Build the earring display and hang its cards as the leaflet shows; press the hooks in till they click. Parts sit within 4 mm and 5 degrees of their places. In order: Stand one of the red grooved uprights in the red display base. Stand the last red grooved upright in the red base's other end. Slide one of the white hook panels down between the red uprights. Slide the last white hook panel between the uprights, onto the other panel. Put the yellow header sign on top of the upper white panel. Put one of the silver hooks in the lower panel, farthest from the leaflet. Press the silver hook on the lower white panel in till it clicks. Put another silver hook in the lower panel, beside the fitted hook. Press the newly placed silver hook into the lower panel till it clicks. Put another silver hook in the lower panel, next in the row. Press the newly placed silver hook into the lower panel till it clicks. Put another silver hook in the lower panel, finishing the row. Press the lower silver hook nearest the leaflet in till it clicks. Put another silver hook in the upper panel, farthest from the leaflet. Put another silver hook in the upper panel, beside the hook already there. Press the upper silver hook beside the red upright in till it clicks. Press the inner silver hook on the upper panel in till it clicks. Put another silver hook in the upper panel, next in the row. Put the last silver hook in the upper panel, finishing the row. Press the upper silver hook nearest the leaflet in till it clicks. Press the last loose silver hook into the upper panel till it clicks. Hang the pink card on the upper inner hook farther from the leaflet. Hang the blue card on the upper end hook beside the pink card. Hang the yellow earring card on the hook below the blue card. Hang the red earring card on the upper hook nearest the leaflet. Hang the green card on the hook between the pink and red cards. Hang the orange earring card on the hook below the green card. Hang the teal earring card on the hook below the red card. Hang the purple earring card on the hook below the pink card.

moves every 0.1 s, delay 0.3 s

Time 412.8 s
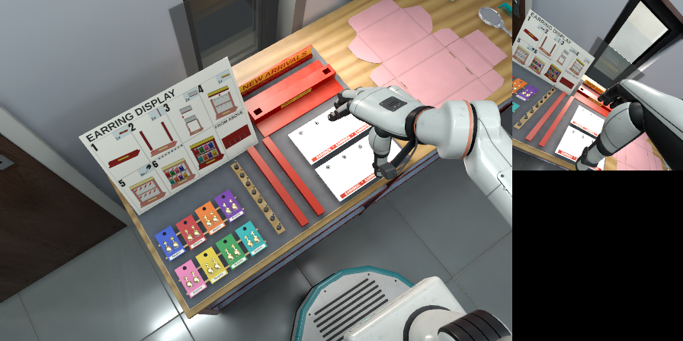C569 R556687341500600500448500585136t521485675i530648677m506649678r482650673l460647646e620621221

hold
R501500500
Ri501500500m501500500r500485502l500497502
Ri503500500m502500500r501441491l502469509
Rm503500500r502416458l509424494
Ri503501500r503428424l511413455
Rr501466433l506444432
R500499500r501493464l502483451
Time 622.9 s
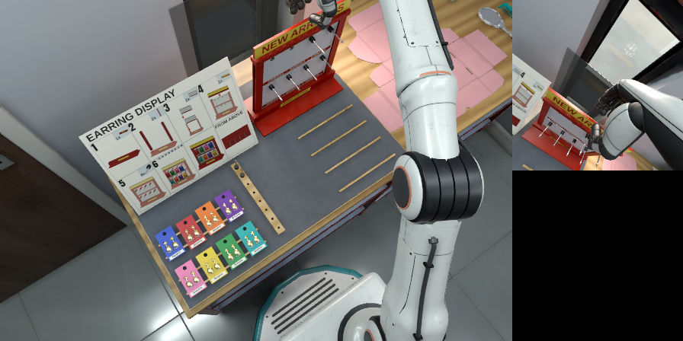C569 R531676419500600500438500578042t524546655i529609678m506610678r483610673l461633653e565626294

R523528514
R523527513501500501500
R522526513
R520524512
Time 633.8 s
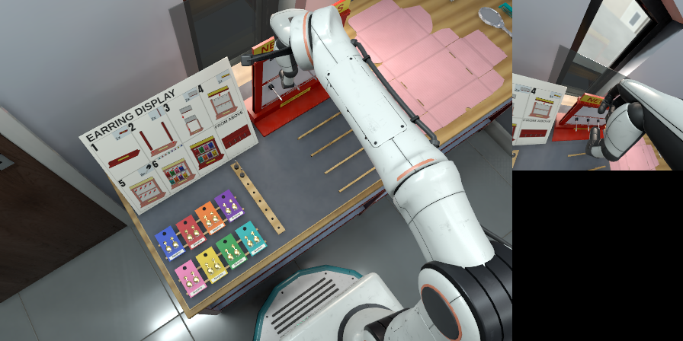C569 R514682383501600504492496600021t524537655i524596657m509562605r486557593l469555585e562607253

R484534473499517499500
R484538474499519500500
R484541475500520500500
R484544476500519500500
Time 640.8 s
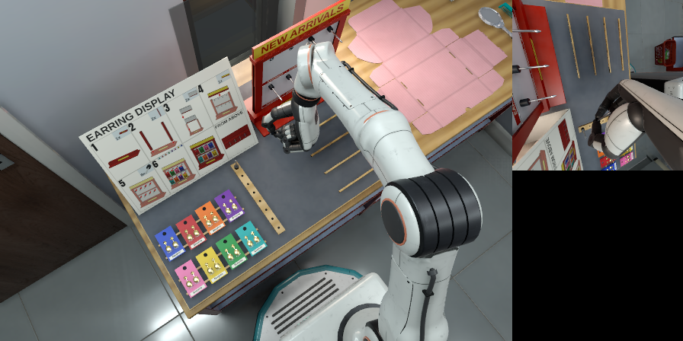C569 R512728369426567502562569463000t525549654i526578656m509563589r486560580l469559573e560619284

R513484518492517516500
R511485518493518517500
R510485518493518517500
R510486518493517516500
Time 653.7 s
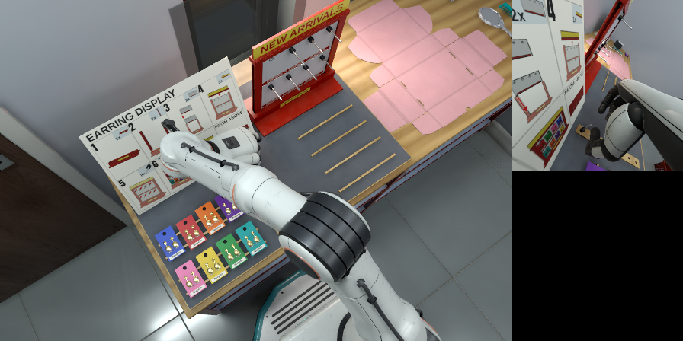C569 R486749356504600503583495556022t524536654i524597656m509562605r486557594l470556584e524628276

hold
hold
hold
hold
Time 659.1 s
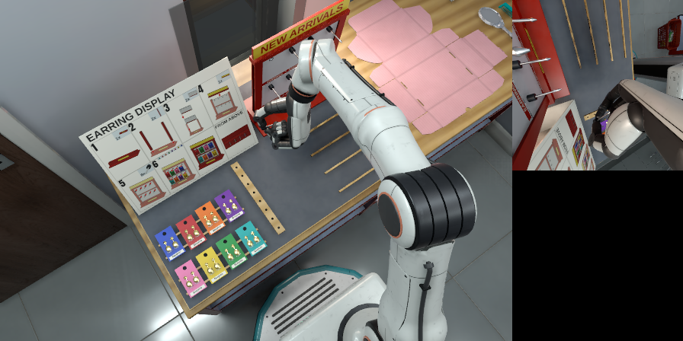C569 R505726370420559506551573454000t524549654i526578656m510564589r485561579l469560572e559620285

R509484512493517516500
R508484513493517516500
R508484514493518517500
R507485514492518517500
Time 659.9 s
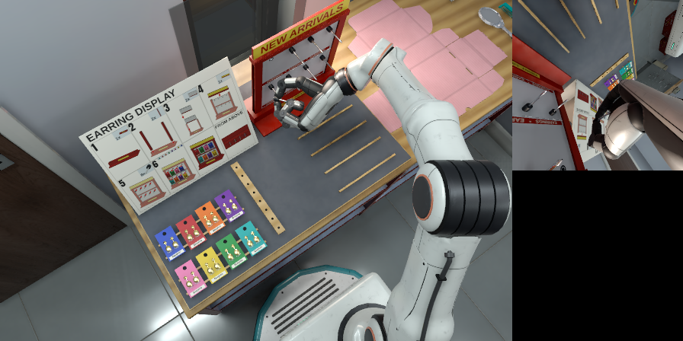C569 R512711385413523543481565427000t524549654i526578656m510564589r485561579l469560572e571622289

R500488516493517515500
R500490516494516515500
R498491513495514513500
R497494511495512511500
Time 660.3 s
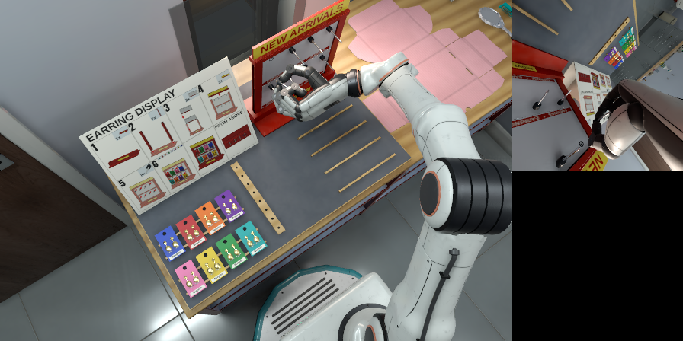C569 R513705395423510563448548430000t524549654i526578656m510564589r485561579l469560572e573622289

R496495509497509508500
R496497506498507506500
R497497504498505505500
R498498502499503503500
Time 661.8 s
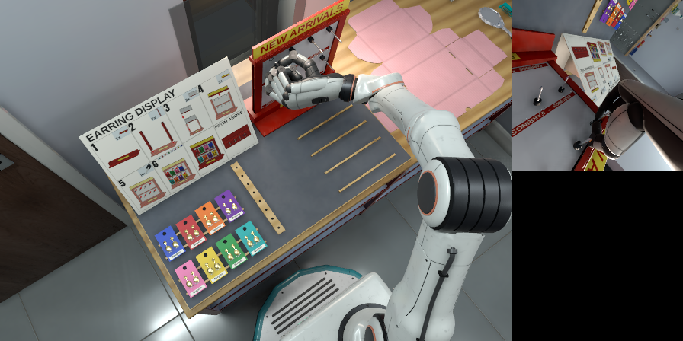C569 R512700403439501579424528441000t524549654i526578656m510564589r485561579l469560572e572622289

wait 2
R499498500500502500500
R497498502500503500500
R495498503500504500500
R495499504500504500500
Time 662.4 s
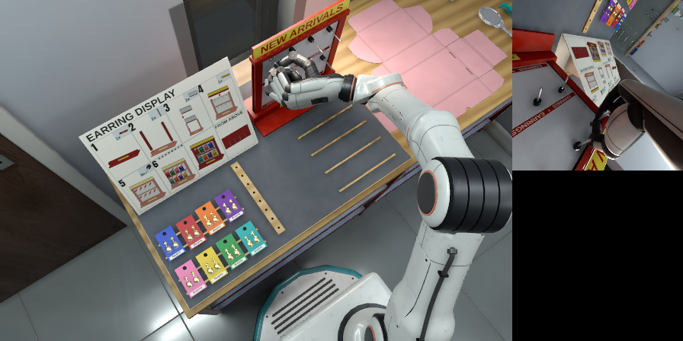C569 R511700403440501580424528442000t525550654i526578656m510564589r485561579l469560572e572622289

R495498504500503500500
R496498504
R496499504
R497499504
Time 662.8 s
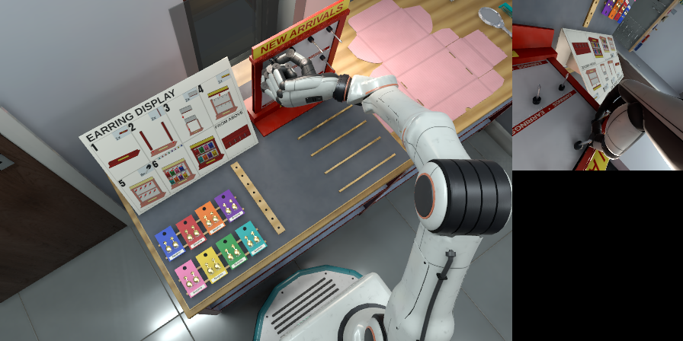C569 R509700406444501583421528446000t525550654i526578656m510564589r485561579l469560572e570621289

R497499503
R498499502
R500499502
hold
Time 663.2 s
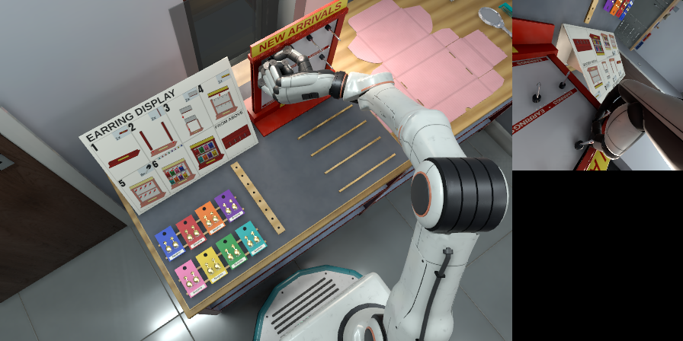C569 R508700408444502583421528446000t525549654i526578656m510564589r485561579l469560572e569622290

R499499501
R497500500
R498500500
R499501501
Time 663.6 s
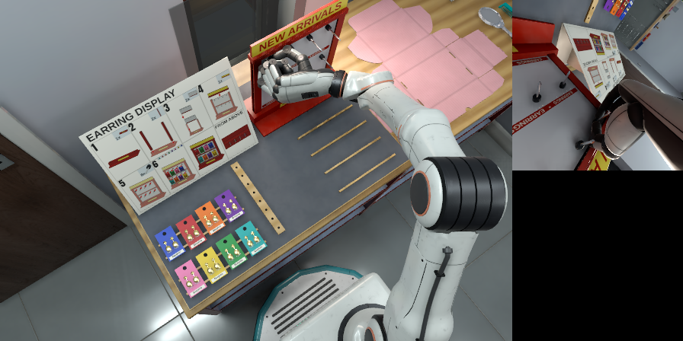C569 R508700408444502583421528445000t525549654i526578656m510564589r485561579l469560572e569623290

R500502501
R500503500
R501503498
R502503497
R501503497
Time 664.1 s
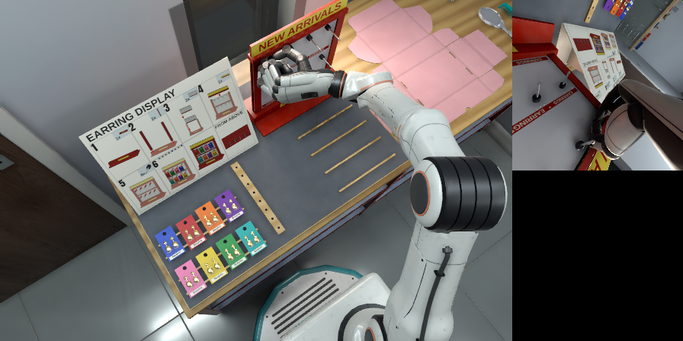C569 R507700408444501583421528445000t524549654i526578656m510564589r485561579l469560572e569623290

hold
hold
R499500501
R498499502
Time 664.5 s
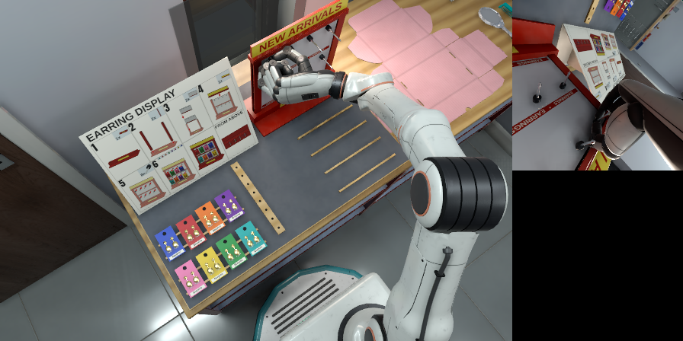C569 R508700407444501583421528446000t524549654i526578656m510564589r485561579l469560572e570622290

R498499502
hold
hold
R499499501
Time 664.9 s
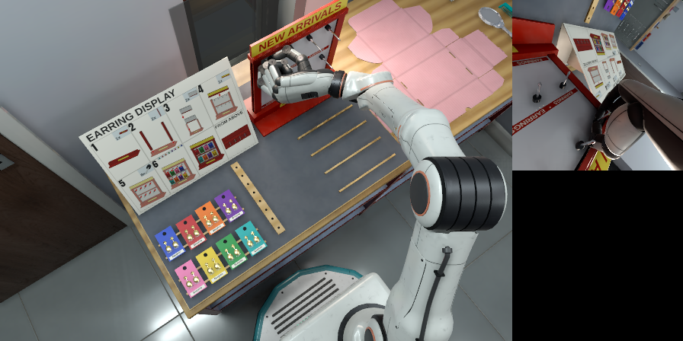C569 R507700408444502583421528445000t524549654i526578656m510564589r485561579l469560572e569623290

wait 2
Rt502511495i502491496
R499499500t499500500i500499500
R500499500t500499500i500501500
R500499500t500499500i499502500
R500498499t501499500i500502500
R500498499t501498500i500503500
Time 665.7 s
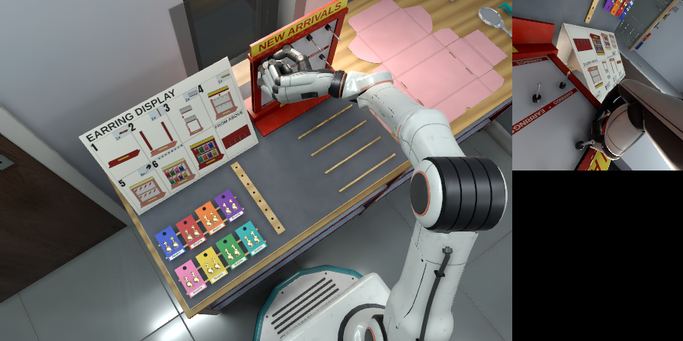C569 R507700408444502583421528445002t524548655i526578656m510564589r485561579l469560572e569623290

Rt500495499i499508500m500499506r500497504l501497503
Rt500495500i499510501m499499508r501496505l500498504
R500499499i498510501m499501510r500497509l501497508
Rm499500509r500499506l501499505
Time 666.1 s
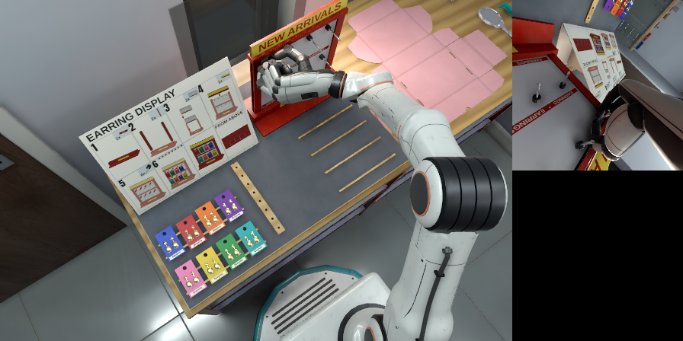C569 R507700408444502583421528446005t525546654i526581655m510563590r485560580l469559573e569622290

Rm500500503
Rt500502500i499503502m500500503r500500503l501500502
Rm500500503r500500503l500500502
Rt500503500r500500503l500500502
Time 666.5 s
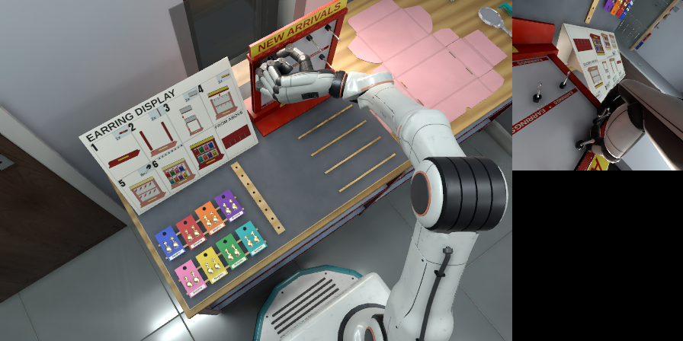C569 R508700408444502583421528446013t524542655i525589655m509563600r486557589l469556580e570622290

Ri499501502m500500503r500500503l500500503
Rt500503500m500500502r500500503l501500502
Rt500502500r500500502
Ri500501502l501499501
R500499499i500500502m500500501
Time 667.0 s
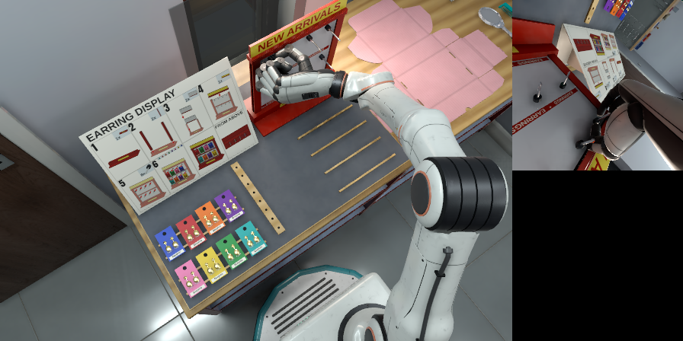C569 R508700408444502583421528445009t525545655i525589656m509562604r486557593l469556584e570622290

R501499497
R503499494
R506499489
R510499484i500499499
R513499480i500498498
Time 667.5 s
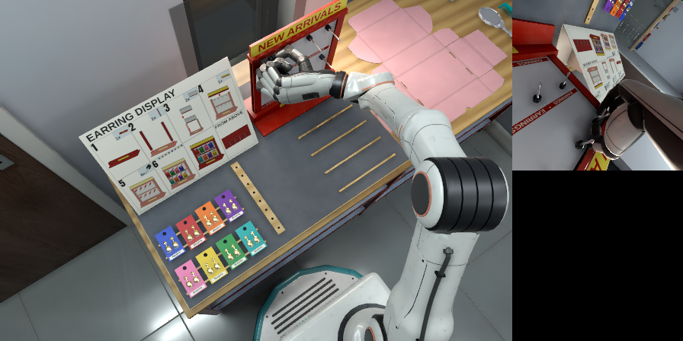C569 R508700407444502583421528446007t525547655i525589658m509562605r486557594l470555585e570622289

R514499479
R513499481
R509499486
R506499491
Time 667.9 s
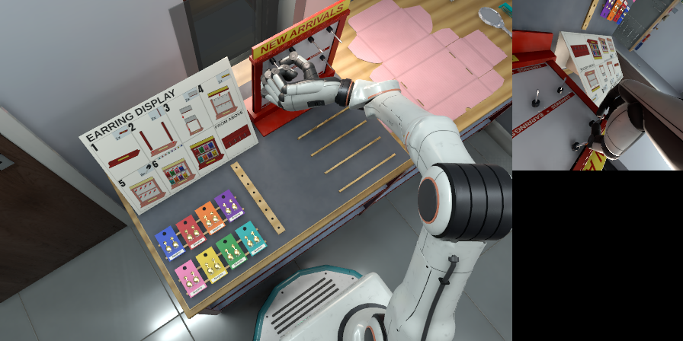C569 R513700400444502583421528446007t525547654i525588657m509562605r486557594l470555585e572619284

R503499495
hold
hold
hold
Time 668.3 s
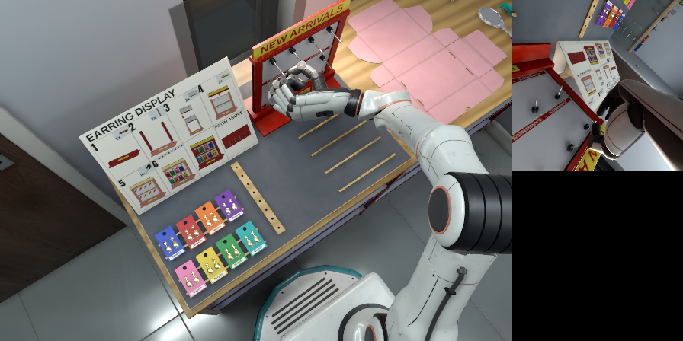C569 R516700395444501583421528446007t525547654i525587657m509562605r486557594l470555585e573617282

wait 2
Rt500504498i501495498m500500499r500500498l500500499
Rt500501500i501498500m500500501r501500500l500501500
R500499499t500503499i501496499m500500499r500500499l500500499
Rt501510496i501490495m500500496r500501497l501501497
Rt500499500i500499500m500500501r499500500l501500500
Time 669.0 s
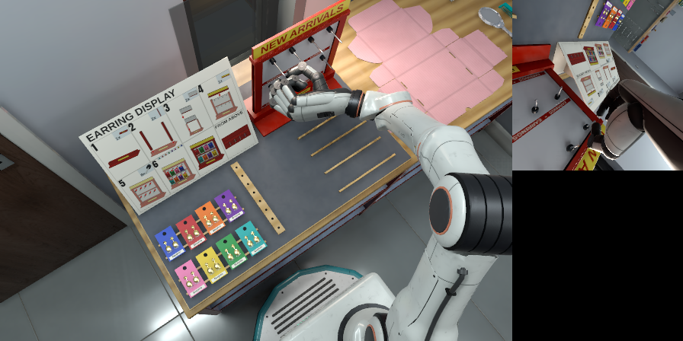C569 R516700395444502583421528446003t525549653i526585656m509562605r486557593l470555584e573617282

Rt501506498i501494498m500500499r500500499l500500499
Rt499495503i499505503m500500503r500500503l500499502
Ri499503502
hold
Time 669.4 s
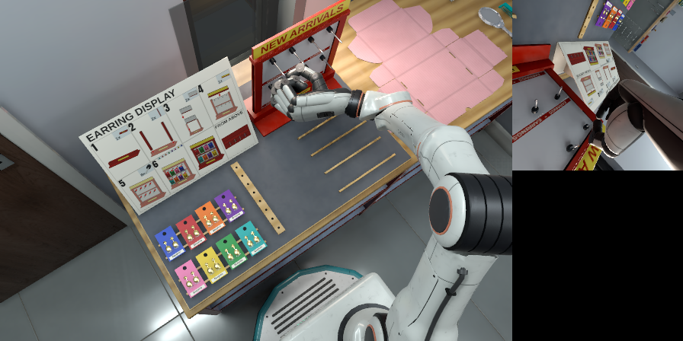C569 R516700395444502583421528446000t525552652i526581655m509561604r486557592l470556583e573617282

hold
Ri502494501m499494499r500496501l502498502
Ri502496502m499500506r499501508l501501506
Ri502502503m499502508r498501508l500501507
Ri502507504m499502508r498501508l498500507
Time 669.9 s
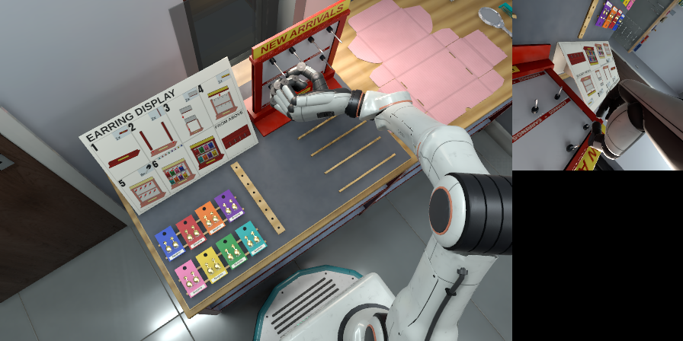C569 R516700395444501583421528446001t524549654i526583657m509561605r486557594l470555584e573617282

Ri502507504m499503508r498502508l498501507
Ri502504503m499504508r499502508l499501507
Ri501502503m500504508r500503508l499502507
Ri500502503m500504508r500503508l499502507
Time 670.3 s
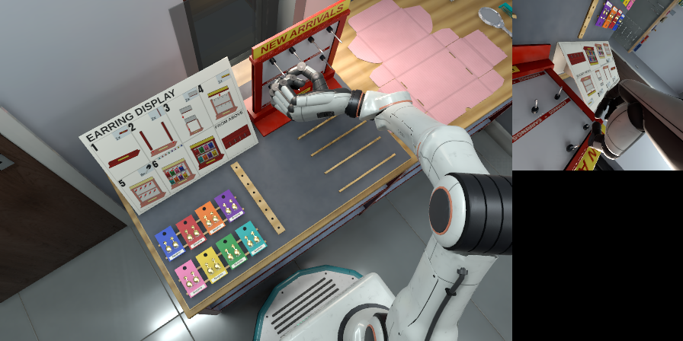C569 R516700395444502583421528446002t524549654i528585661m508561614r484557603l469555593e573617282

Ri500502503m500505508r500504508l499503507
Ri500503503m500505508r500504508l499503507
Ri500503503m500506508r500505508l500504507
Ri500503503m500506508r500505508l500504507
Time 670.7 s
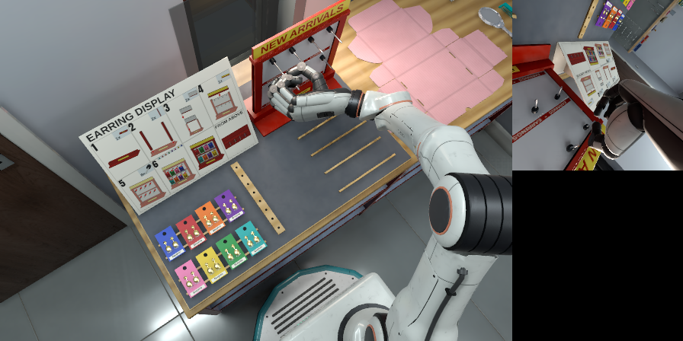C569 R516700395444502583421528446007t524549654i530589665m507566624r484560614l467557602e573617282

Ri500503503m499507508r500506508l500505506
R501498498502499498500i500504503m500507508r500506508l500505506
R502497497506497496500i500504502m500508507r500507507l500506506
R504495496510495494500i500504502m500508507r500507507l500506506
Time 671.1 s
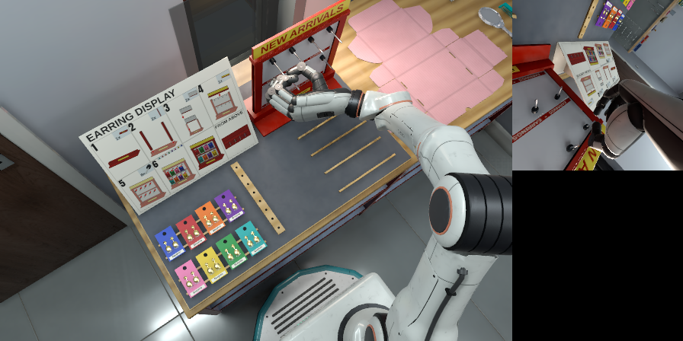C569 R516700395444501583421528446012t524549654i530593669m507573634r484566625l467562611e573617282

R505493495514493491500i500504502m500508507r500507507l500505505
R506491495517491489500i500503502m500506506r500508507l500503505
R506491495518490489500i500503502m500504505r499507506l500502504
R506491495519490489500i500503502m500502504r500506505l500502504
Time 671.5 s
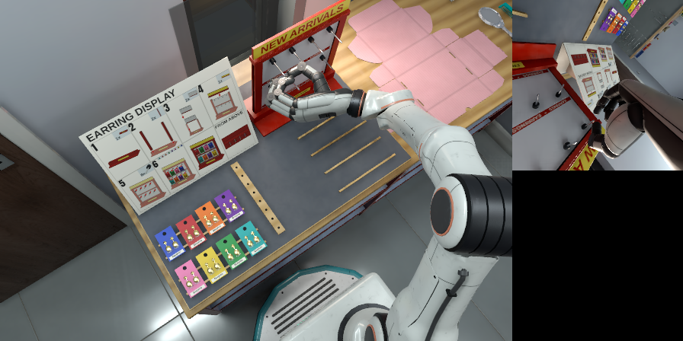C569 R517699394439497579426540445020t524549654i530597672m507583644r484575634l467569619e573616280

R505490496519490489500i500503502m499502504r500503505l501502504
R505489496519490489500i500504502m499502504r500502504
R505489496519490489500i500504502m500502504r500502504l501501503
R505489497519490490500i500504502m500502504r500502504l500501503
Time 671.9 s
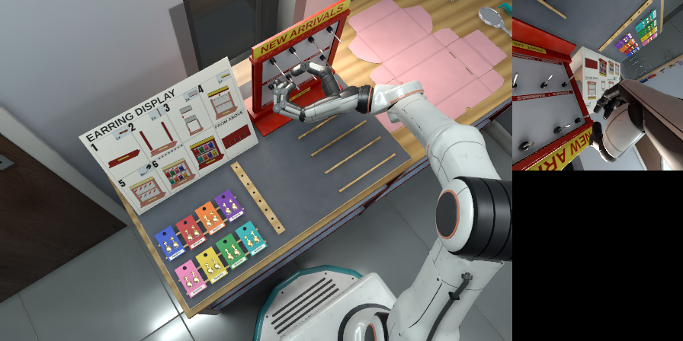C569 R519694391427487567443566451024t524549655i530602675m507588651r483583642l467572624e574616279

R504488497519489490500i500504501m500502504r500502504l500501503
R504487498519489490500i500503501m500502504r500502504l500502503
R503487498519489490500m500502504r500502504l500502503
R503487498518489490500m500502504r500502504l500502503
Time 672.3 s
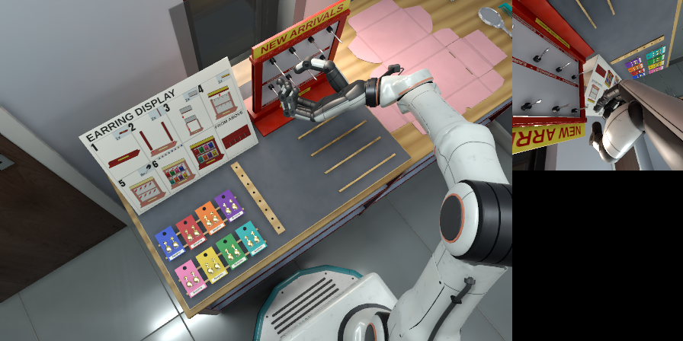C569 R521690389415482549462586466028t524549654i530607677m506591656r483586647l468574629e575615278

R503487499518489490500m500502504r500502504l500502503
R502486499519488490500m500502504r500502504l500502503
R501486500519488491500m500503504r500503504l500502503
R501485500518488491500m500503504r500503504l500502503
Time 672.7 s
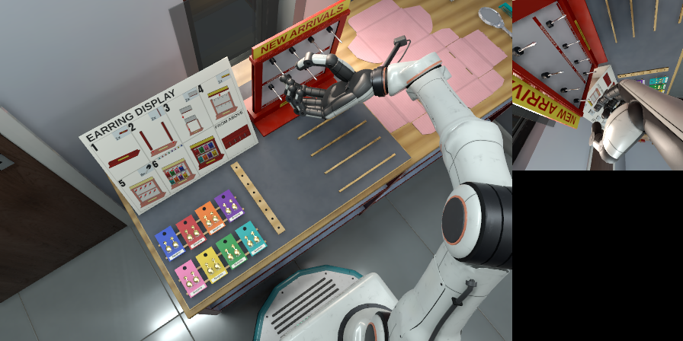C569 R522685387405485528481597488031t524549654i530610678m506594661r483589653l468576632e575614277

R501485500518488491500m500503504r500503503l500502503
R501485500518488491500m500503503r500503503l501502503
R500485501519487491500m500503503r500503503l501502503
R499484502518487491500m500503503r500503503l500502503
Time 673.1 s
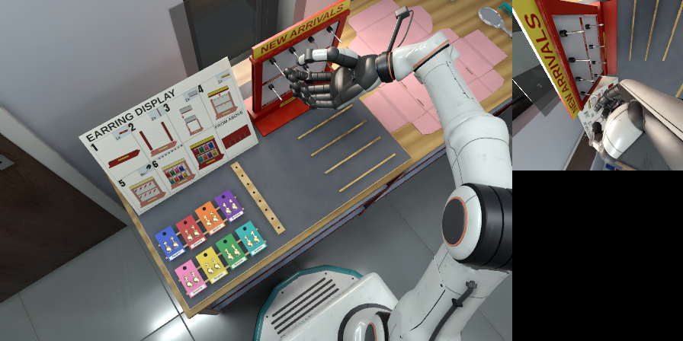C569 R522679386400494507495599514033t524549654i530610678m506597667r483592658l467579636e575614276

R498484503518487490500m500503503r500503503l500503503
R498484504518487490500m500503503r500503503l500503503
R497485504518487491500m500503503r500503503l500503503
R496486505517486491500m500503503r500503503l500503503
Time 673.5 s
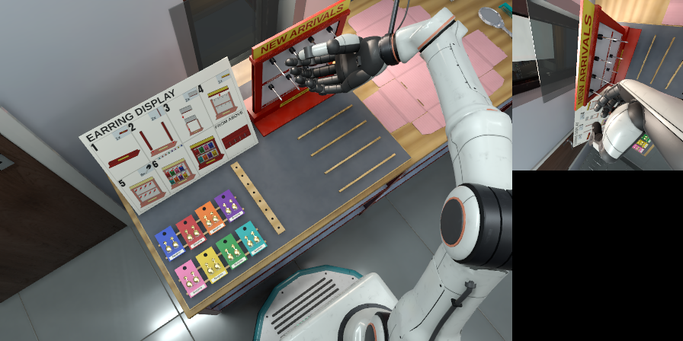C569 R522674386401510487504591541035t524549654i530610678m506601671r483596662l468581640e574614277

R495486506517486491500m500503503r499503503l500503502
R494488508517487491500m500504503r499504503l500503502
R493490509517486491500m500504503r500504503l500503502
R493491509517486490500r500504503l500503502
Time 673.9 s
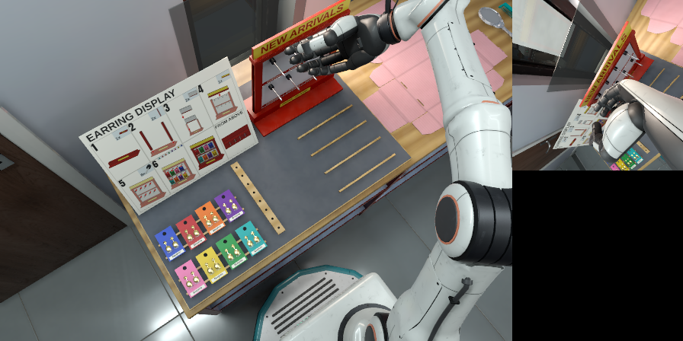C569 R521669388409530471505576565037t524549654i530610678m506605675r483600666l468586644e573616279

R493493509517486490500r500504502l500503502
R492495509517486490500r500504502l500503502
R492497510517486490500r500504502l500503502
R492498509516486490500r500503502l500503502
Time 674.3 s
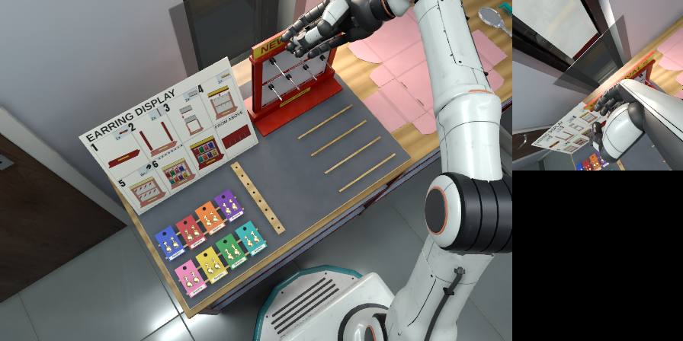C569 R519666392422551463498557582039t524549654i530610678m506610678r483605670l468589647e570618283

R492500508516486490500l500503502
R492501508516486490500l500503502
R492502507516485489500l499503502
R492503507515485489500l499504502
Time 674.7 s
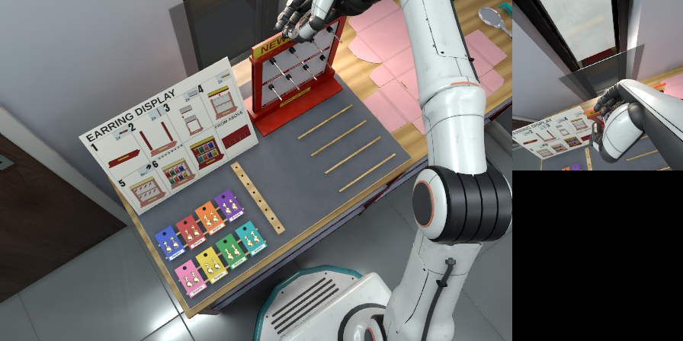C569 R516666397441572463486536592039t524549654i530610678m506610678r482610672l468593650e567620286

R493504506515486489500l499504501
R493505505515486488500l500504501
R493506503515486488500l500504501
R494506502514487489500
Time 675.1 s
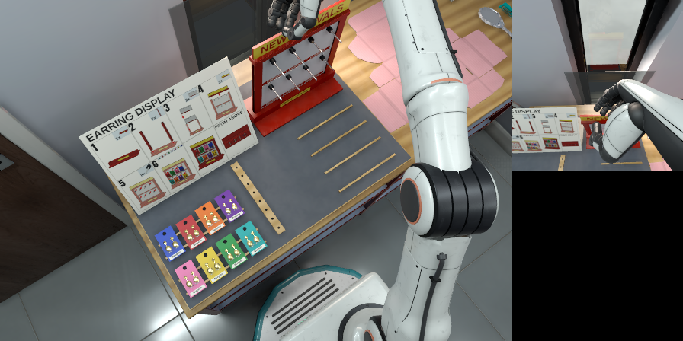C569 R514669401462588471469518593039t524549654i530610678m506610678r482610672l467598652e564621288

R495506501513488490500l500503501
R496506501511490491500l500503501
R497506500509491492500l500503501
R498505499508492493500l499503501
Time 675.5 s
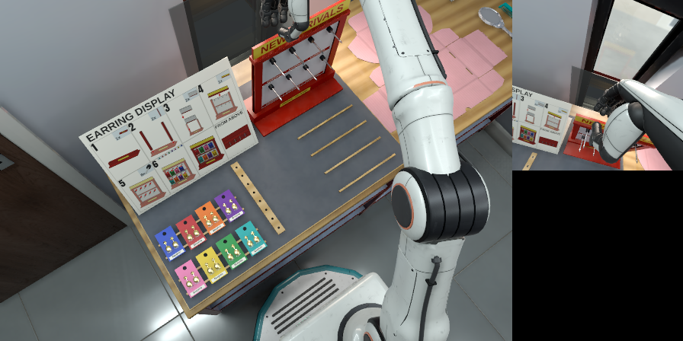C569 R512672404484598485451505587039t524549654i530610678m506610678r482610672l466602653e561620285

R499504498506494494500l499504501
R499502498503497497500l499504501
Rl500504501
Rl500504500
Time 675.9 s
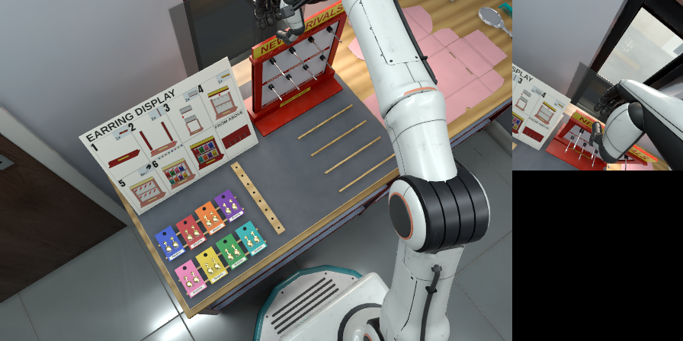C569 R512675405497600497440500580039t524549654i530610678m506610678r482610672l466607655e560618282

R501499499l500504500
Rl499505500
hold
Rl499503500
R501499499l499503500
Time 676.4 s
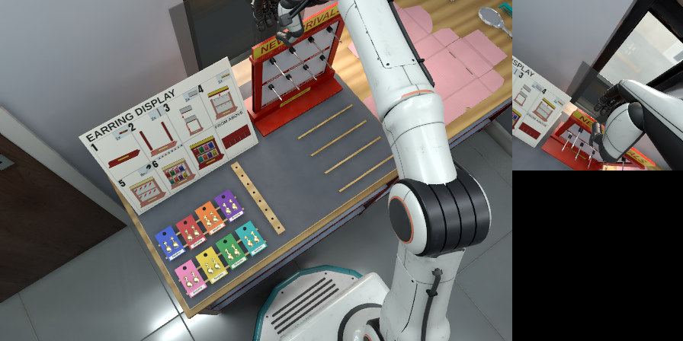C569 R512676405499600499439500579039t524549654i530610678m506610678r482610672l465613655e560618282

Rl500503500
Rl500503500
Rl500503500
Rl499504500
R500500499501500499500l499504499
R500500499502499499500l499505499
R500500498502498499500l499506499
Rl500503499
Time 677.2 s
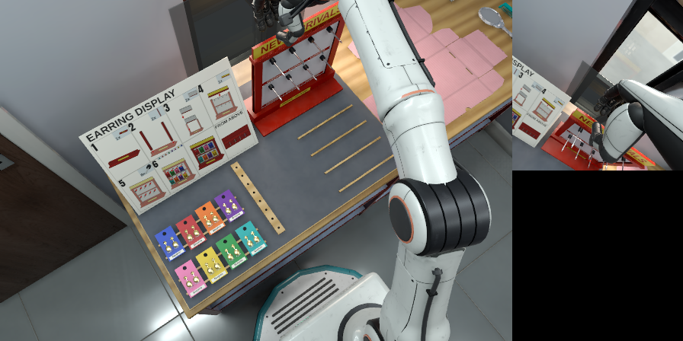C569 R512676405499600499439500579039t524549654i530610678m506610678r483610672l463623656e560618282

Rl500504499
Rl500504499
Rl500503499
Rl499503499
hold
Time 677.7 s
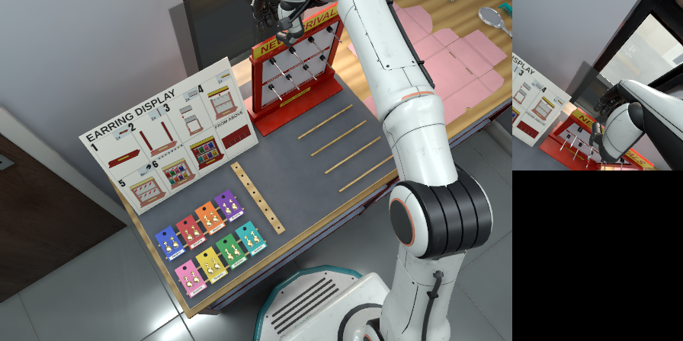C569 R512676405500600501438499578039t524549654i530610678m506610678r483610672l462630654e560617281

hold
hold
hold
hold
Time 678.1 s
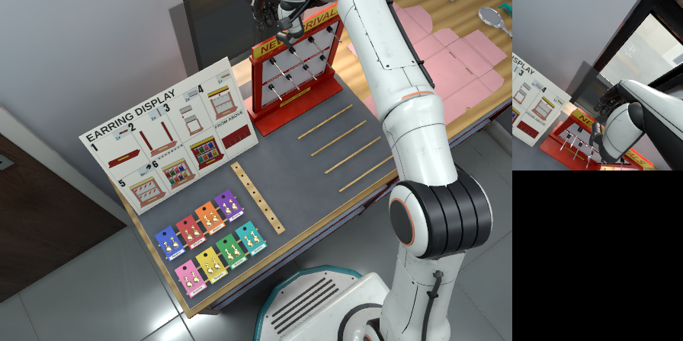C569 R512676405500600501438499578039t524549654i530610678m506610678r482610672l461633653e560617281

R501507499499501501500
R501517499499503502500
R502527499498504503500
R502531499497505504500
R502534500496506505500
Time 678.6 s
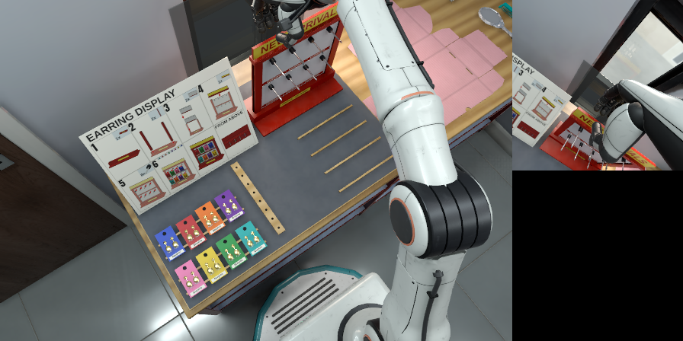C569 R512680405498600500439499580039t524549654i530610678m506610678r482610672l460634653e560617281

R502534500497506505500
R502525499498504504500
R501516498499502502500
R500508500
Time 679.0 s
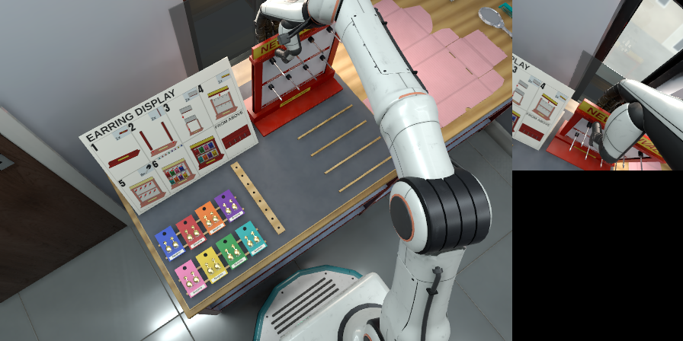C569 R512695405492600495446500584039t524549654i530610678m506610678r482610672l460634653e560618283

R499505500
R499504501
R499504501
R497502503
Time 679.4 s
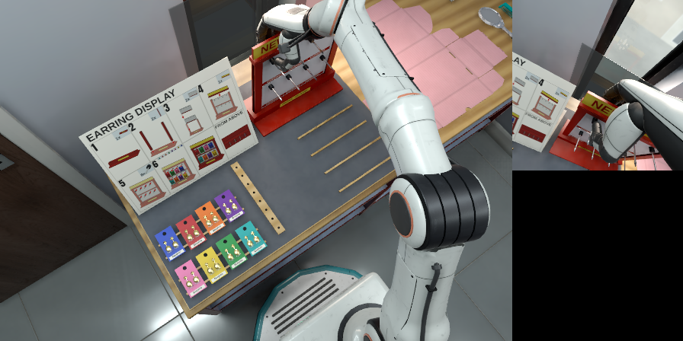C569 R512700405490599494447500585039t524549654i530610678m506610678r482610672l460634653e560619284

R496500505
hold
hold
R500500499
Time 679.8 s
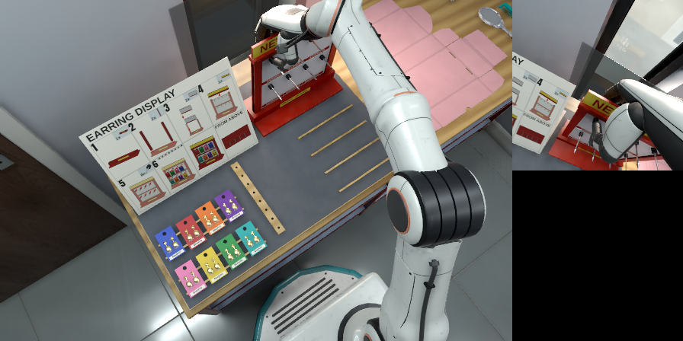C569 R510701407490599494447500585039t524549654i530610678m506610678r482610672l460634653e560620286

hold
Ri500491500m500491500r500490500
Ri502490502m498489503r497490503
Ri501478496m500479493r499479495
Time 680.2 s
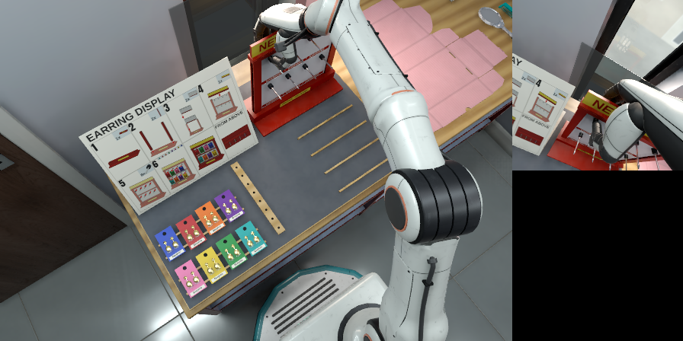C569 R510701408490599494447500585039t524549654i530610678m506610678r482610672l460634653e560621286

Ri501478495m500479492r500479494
Ri499478494m501479491r502479493l501500500
Ri498480492m501481490r502481491
Ri498480491m501481489r502481490
